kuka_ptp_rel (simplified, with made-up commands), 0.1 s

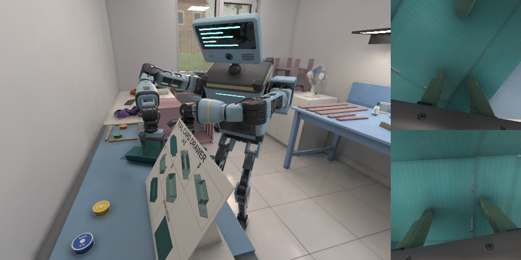R joints 142 36 -133 96 -72 60 20, 537 -247 33, -1 0 -100, 48 -88 0, 80. L joints 118 -4 -97 89 82 -76 44, 438 -136 44, 11 -14 -98, -77 -64 1, 38. Torso joints 370. Base. Camera 1154 383 509, -79 -48 -38, -53 85 1

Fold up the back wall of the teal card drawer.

R: PTP_REL {A1 -1.08, A2 0.78, A3 1.49, A4 -0.46, A5 -0.85, A6 1.06, A7 3.05}
L: PTP_REL {A1 0.75, A2 -0.57, A3 0.83, A4 0.34, A5 1.36, A6 -1.21, A7 -0.89}
L: GRIP(25.8)
